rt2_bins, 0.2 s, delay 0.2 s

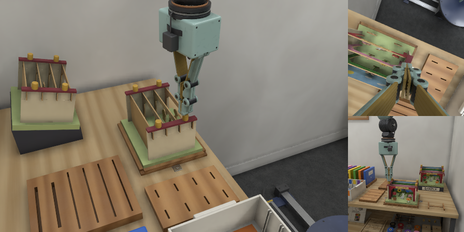R 622 -332 178, 0 0 -100, -26 97 0, 0. Base. Camera 921 273 639, -32 -74 -59, -92 40 1

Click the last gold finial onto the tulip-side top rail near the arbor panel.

0 115 135 144 128 128 128 176 128 128 128
